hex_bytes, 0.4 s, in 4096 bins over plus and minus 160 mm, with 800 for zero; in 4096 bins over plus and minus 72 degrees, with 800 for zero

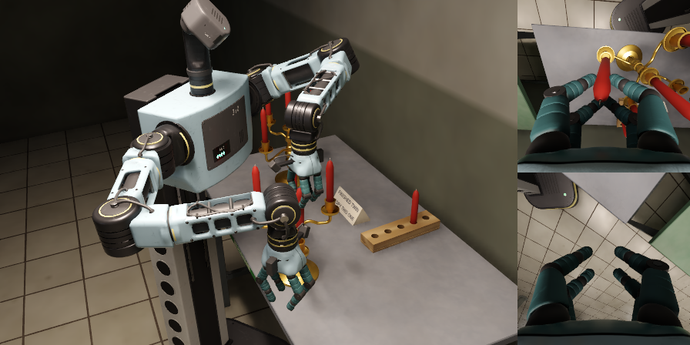R 3 767 830, 0 100 0, 83 1 -56, 28, tips 19 -22 131, 19 22 131, -19 22 131, -19 -22 131. L 66 715 1113, 0 100 1, -39 -1 92, 14, tips 19 14 130, 19 -16 131, -19 -5 130, -19 6 130. Base. Camera 1828, -3 50 87, 100 7 0

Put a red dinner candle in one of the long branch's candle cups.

8048007FF800800800BF980080080080080080080080080080080080081686A8878637FF800FEB800800800800800800800800800800800800800800800
